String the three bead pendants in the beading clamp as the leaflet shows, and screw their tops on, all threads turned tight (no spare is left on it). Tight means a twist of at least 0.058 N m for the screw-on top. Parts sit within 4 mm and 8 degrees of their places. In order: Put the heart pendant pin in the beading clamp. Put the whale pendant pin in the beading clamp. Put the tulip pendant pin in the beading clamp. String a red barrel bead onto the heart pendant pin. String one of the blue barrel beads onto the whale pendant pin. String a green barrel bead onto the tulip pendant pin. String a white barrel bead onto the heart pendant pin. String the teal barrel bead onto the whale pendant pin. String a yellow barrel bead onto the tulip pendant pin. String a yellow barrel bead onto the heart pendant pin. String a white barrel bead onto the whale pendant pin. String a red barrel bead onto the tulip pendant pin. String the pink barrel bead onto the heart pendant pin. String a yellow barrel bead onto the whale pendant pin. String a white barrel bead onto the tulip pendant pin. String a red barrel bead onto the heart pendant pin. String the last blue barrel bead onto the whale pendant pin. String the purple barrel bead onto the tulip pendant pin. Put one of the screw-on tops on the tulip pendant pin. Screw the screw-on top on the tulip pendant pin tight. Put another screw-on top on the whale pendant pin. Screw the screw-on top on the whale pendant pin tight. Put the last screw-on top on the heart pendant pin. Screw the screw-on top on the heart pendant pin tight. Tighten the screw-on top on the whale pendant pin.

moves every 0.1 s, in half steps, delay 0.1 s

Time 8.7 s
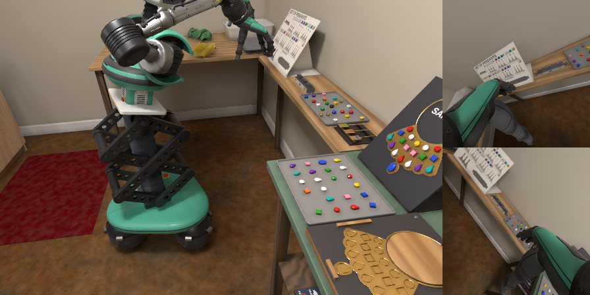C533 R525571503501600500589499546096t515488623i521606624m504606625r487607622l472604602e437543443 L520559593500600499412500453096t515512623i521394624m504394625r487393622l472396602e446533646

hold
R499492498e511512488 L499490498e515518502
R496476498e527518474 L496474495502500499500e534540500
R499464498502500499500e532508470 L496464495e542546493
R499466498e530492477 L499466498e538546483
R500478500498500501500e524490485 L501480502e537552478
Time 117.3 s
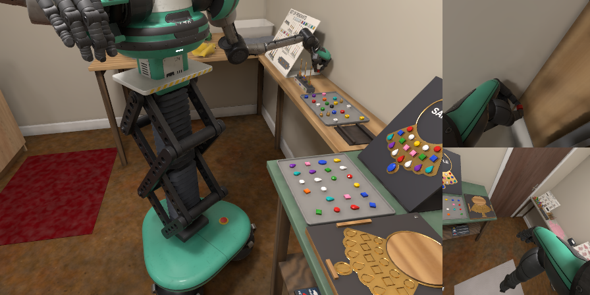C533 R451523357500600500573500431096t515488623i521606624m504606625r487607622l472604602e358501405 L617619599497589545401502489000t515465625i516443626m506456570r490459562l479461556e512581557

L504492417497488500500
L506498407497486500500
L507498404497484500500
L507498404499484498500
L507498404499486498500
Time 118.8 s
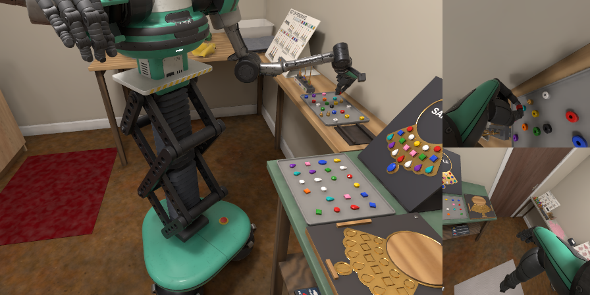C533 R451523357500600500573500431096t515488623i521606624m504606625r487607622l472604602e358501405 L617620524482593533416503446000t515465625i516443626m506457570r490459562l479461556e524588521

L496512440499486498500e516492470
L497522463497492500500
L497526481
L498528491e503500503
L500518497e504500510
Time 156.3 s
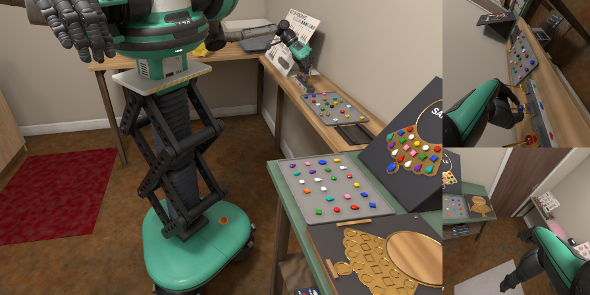C533 R451523357501600500573500431096t515488623i521606624m504606625r487607622l472604602e358501405 L595614581542590512464504593007t515469625i516439625m506456568r490459560l479460556e490570573

Lt500504500i499496500
Lm500500502r500500502
Lt500501500r500501503
hold
L500510503
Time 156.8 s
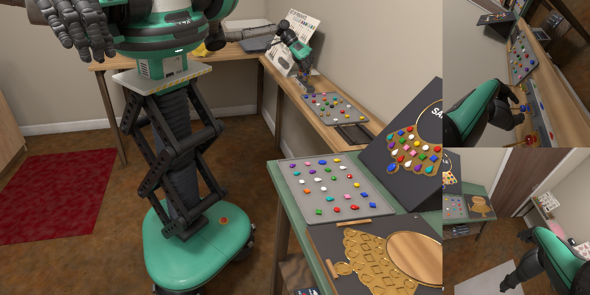C533 R451523357501600500573500431096t515488623i521606624m504606625r487607622l472604602e358501405 L595614581542590512464504593012t514472625i515435625m507457569r490459561l479460556e490570573

L500492503r500500504
L500470503
L501440502m500500501r500500502
L500420497m500500502l500500501
L500422484r500500501l500500502
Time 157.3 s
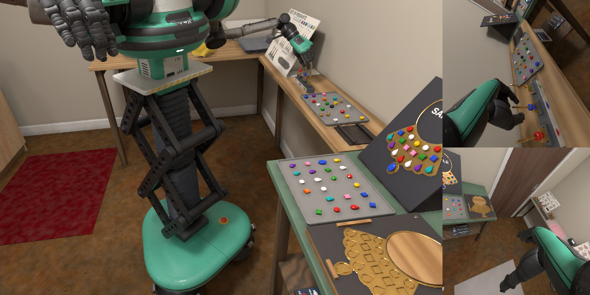C533 R451523357500600500573500431096t515488623i521606624m504606625r487607622l472604602e359501405 L595603581541590512464504593012t515472625i515435626m507457571r490460565l479460557e490567576

L501438467m500500502
L503464436m500500502r500500501
L503488410500498500500l500501501
L504502395m500500502
L503504391497496500500
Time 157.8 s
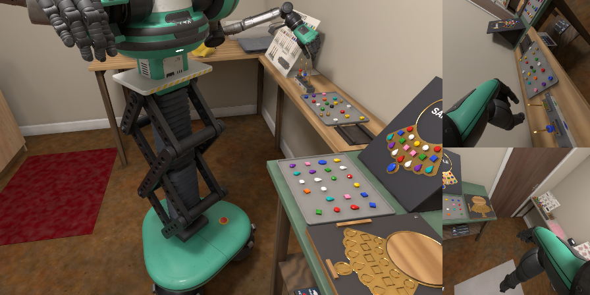C533 R451523357500600500573500431096t515488623i521606624m504606625r487607622l472604602e358501405 L595595562541590513463503593011t515472625i515435626m507457573r490460566l478461559e488568575

L503512394l500500501
L503522397500496500500
L501528398500496500500
L501530398497496500500
L503530397497496500500
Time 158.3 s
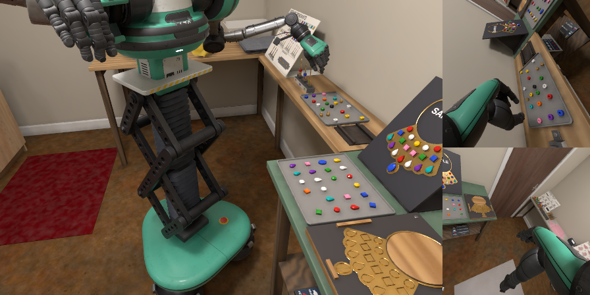C533 R451523357500600500573500431096t515488623i521606624m504606625r487607622l472604602e358501405 L596601534540591514459504591011t515472625i515435626m507457574r490460566l478461560e490573571

L503532400499496498500
L503538415
L503546434499498498500
L500556457
L499562477500498500500
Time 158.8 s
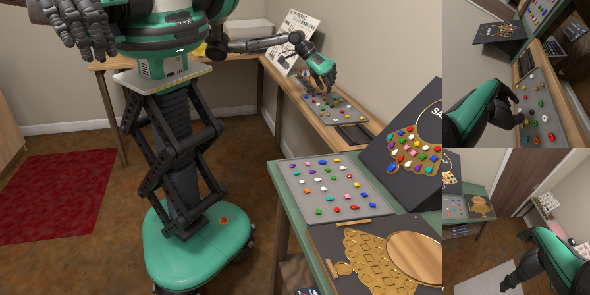C533 R451523357500600500573500431096t515488623i521606624m504606625r487607622l472604602e358501405 L597613514540591515456505590011t515472625i515435626m507457574r490460566l478461560e494579563

L499554490
L500542497
L500524500
L500510500
hold
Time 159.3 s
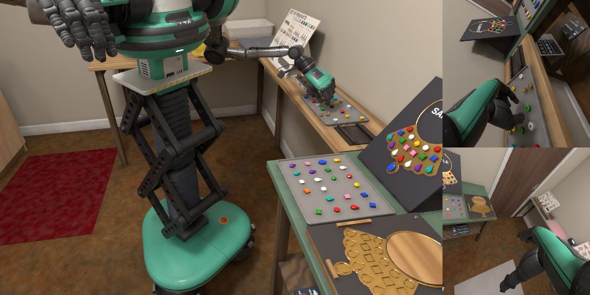C533 R451523357500600500573500431096t515488623i521606624m504606625r487607622l472604602e358501405 L597622512540591515456504589011t515472625i515435626m507457574r490460566l478461560e493581561

L501500502
hold
L500500500
hold
hold
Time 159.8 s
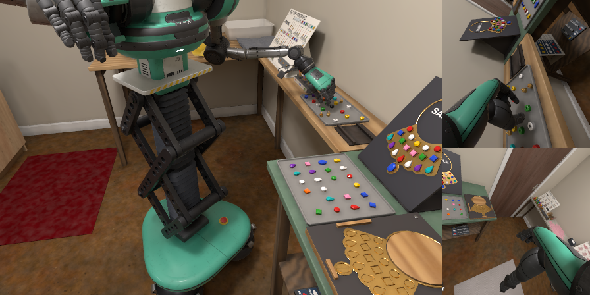C533 R451523357500600500573500431096t515488623i521606624m504606625r487607622l472604602e358501405 L597622512540591515456505589011t515472625i515435626m507457574r490460566l478461560e493581561

hold
L498502501
L498506501
L498510501500502500500
L500512500
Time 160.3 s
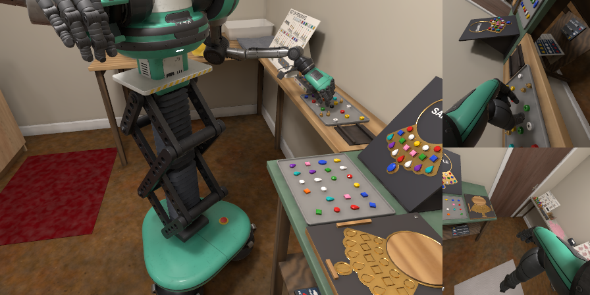C533 R451523357500600500573500431096t515488623i521606624m504606625r487607622l472604602e358501405 L597624513540591515456504590011t515472625i515435626m507457574r490460566l478461560e492581561

L500512500
L499510498
L497510500
L498510501
L498510501
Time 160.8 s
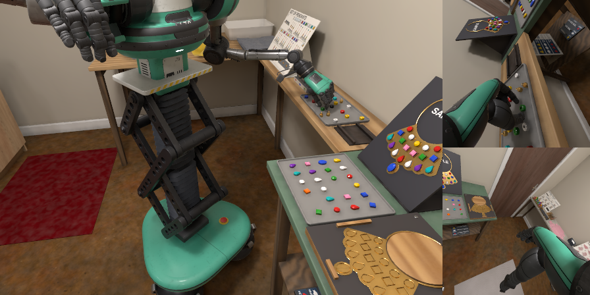C533 R451523357500600500573500431096t515488623i521606624m504606625r487607622l472604602e358501405 L597627513540591515456504590011t515472625i515435626m507457574r490460566l478461560e492581561

L500510500
L500508500
L500508500
L500500500t501500500
hold
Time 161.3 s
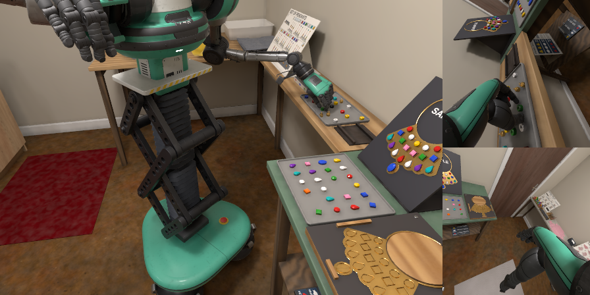C533 R451523357501600500573500431096t515488623i521606624m504606625r487607622l472604602e358501405 L596628513540591515456504590011t514472625i515435626m507457574r490460566l478461560e492581561

Lt502500500
hold
hold
hold
hold
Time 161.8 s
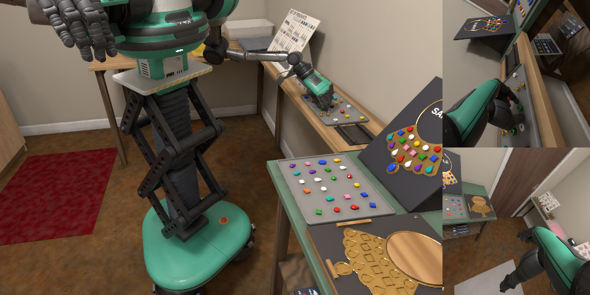C533 R451523357500600500573500431096t515488623i521606624m504606625r487607622l472604602e358501405 L597628513540591515456504590011t515472625i515435626m507457574r490460566l478461560e492581561

L502502499t501497500i501503500
Lt501494500i501506500
Lt500494500
Lt500494500i500506500
Lt501496500
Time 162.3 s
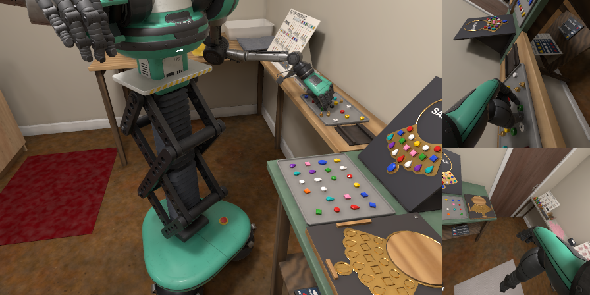C533 R451523357500600500573500431096t515488623i521606624m504606625r487607622l472604602e358501405 L597628513540591515456504590005t514468625i516440626m507457574r490460566l478461560e492581561

Lt501495499i500504499m499500499r500500499l501500499
Lm500500497r500500498l501500498
Lr500500497l501500497
Lt502496498m500500497r500500497
hold
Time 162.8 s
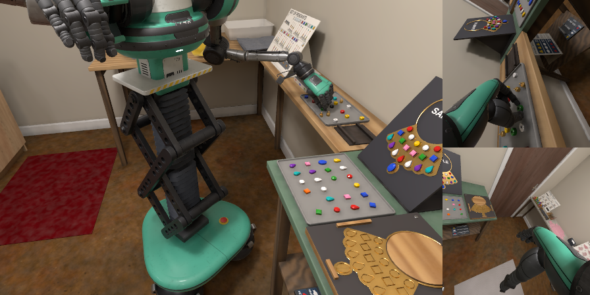C533 R451523357500600500573500431096t515488623i521606624m504606625r487607622l472604602e358501405 L597628513540591515456504590004t514468625i516440626m507457572r490460563l479461557e492581561

L500498500
L500488500
L500476500m500500498r500499499l500499499
L500470500
L500472500
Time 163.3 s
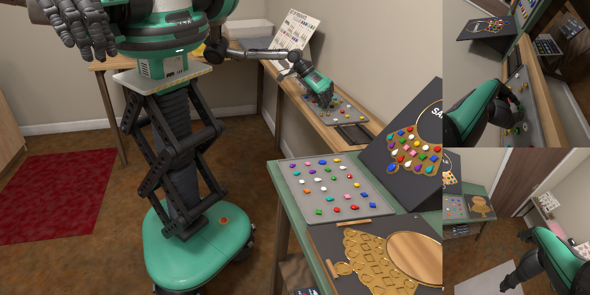C533 R451523357500600500573500431096t515488623i521606624m504606625r487607622l472604602e358501405 L597624512540591515456505590005t515468624i516440626m506456569r490459562l479460556e492580562

L500484500
hold
hold
L502490517503502500500t500496500
L502480536
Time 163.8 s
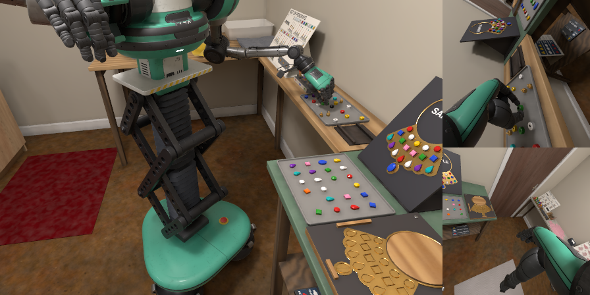C533 R451523357500600500573500431096t515488623i521606624m504606625r487607622l472604602e358501405 L597621514540590515457504590005t515468624i516440626m506456569r490459562l479460556e493579563

L500468558500502500500
L499460575498504501500
L500454582500504500500e486468536
L501452587500504500500e487470530
L500450588500504500500e490470528
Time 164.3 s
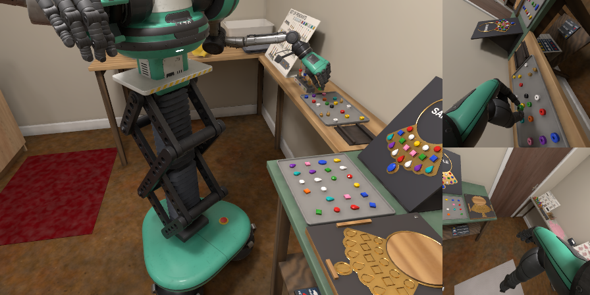C533 R451523357500600500573500431096t515488623i521606624m504606625r487607622l472604602e358501405 L596610533540590514460504592005t515468625i516440626m506456569r490459562l479460556e490571572

L501450587501504502500e493472525
L501454587501504502500
L503456585t499496499
L501466584500502500500
L502478578500504500500
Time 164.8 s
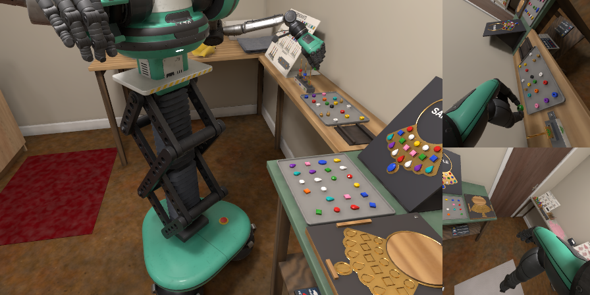C533 R451523357500600500573500431096t515488623i521606624m504606625r487607622l472604602e358501405 L596598556541591512463504593004t514468625i516440626m506456569r490459562l479460556e488565578

L502492560
L500502537
L499506520
L499504508
hold
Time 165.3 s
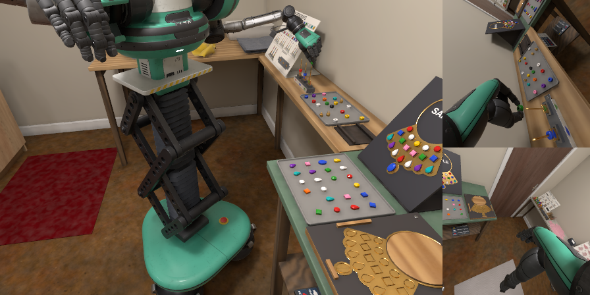C533 R451523357500600500573500431096t515488623i521606624m504606625r487607622l472604602e358501405 L596598566541591511465504593004t513468625i516440626m506456569r490459562l479460556e489564579

L500500500
hold
hold
hold
hold
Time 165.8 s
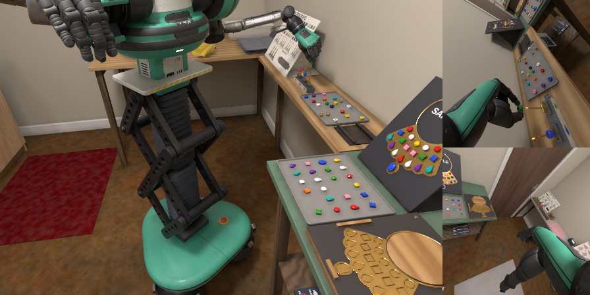C533 R451523357500600500573500431096t515488623i521606624m504606625r487607622l472604602e358501405 L596598566541591512464504593004t513468625i516440626m506456569r490459562l479460556e489564579

hold
L498508501
L498518501500502500500
L500518500
L500512500
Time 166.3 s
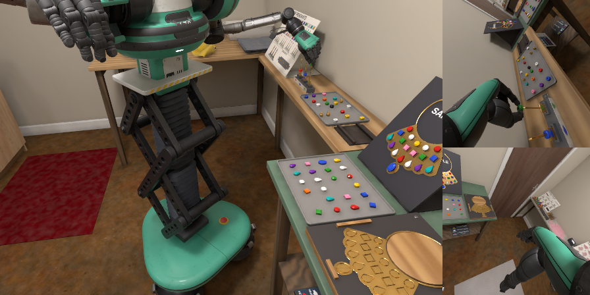C533 R451523357500600500573500431096t515488623i521606624m504606625r487607622l472604602e358501405 L596600566541590511465504594004t513468625i516440626m506456569r490459562l479460556e489565578

L500508500
Lt502496499
hold
hold
hold
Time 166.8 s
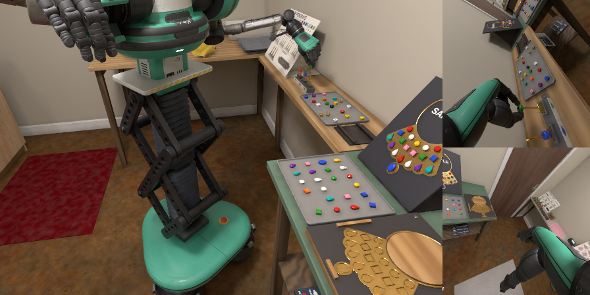C533 R451523357500600500573500431096t515488623i521606624m504606625r487607622l472604602e358501405 L596602566541591511465504594004t515468625i516440626m506456569r490459562l479460556e489565578

L500518500
L499540498
L499552498
L500554500
L500544500
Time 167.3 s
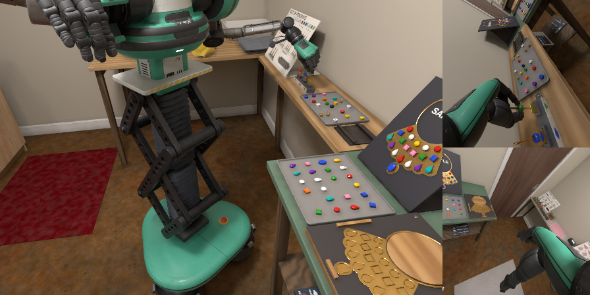C533 R451523357500600500573500431096t515488623i521606624m504606625r487607622l472604602e358501405 L596612566541591511465504594004t515468625i516440626m506456569r490459562l479460556e489568575

L500530500t500497499
L498516501t500499500i500501500
Lt500501500i500499500
Li500498500
L501512502t500502500i500498500
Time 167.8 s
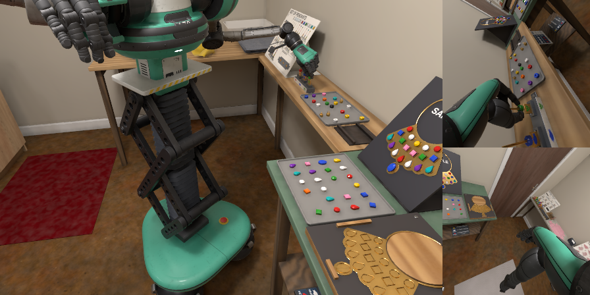C533 R450523357501600500573500431096t515488623i521606624m504606625r487607622l472604602e358501405 L596614566542590511465504594006t514469625i516440626m506456568r490459560l479460555e488569575

Lt500502500i499497500
Lt500504500i499494500m500500502r500500502l500500501
Lt500502500i499496500m500501504r500500503l500500502
Lm500501505l500501503
Lm500501506r500501504
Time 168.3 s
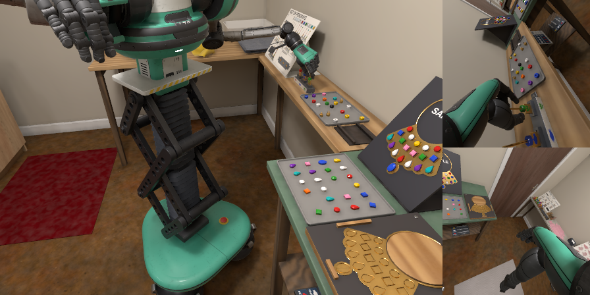C533 R451523357501600500573500431096t515488623i521606624m504606625r487607622l472604602e358501405 L596614566542590511465504594012t514472625i515434626m507457570r490458560l478460557e488569575

Lt501500499m499499505r500501505l501501502
Lm499499506r500501506
Lm499498505r500501507
Lm499498505r500500508l500500501
L500514503m500497505r500500508
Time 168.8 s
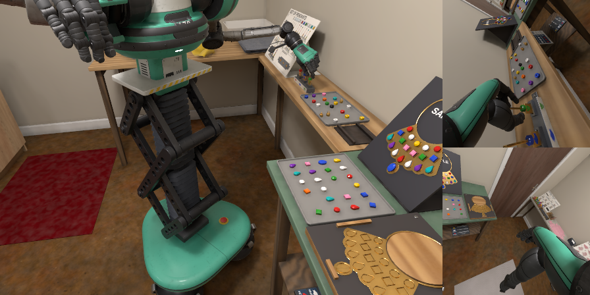C533 R450523357501600500573500431096t515488623i521606624m504606625r487607622l472604602e358501405 L596613566542590511465505594012t515472624i515434626m506457574r490460565l479461559e488569575

L500498503r500500508
L500476500
L503444500
L503420497m500501498r500500497
L505422488m500502497r500500495
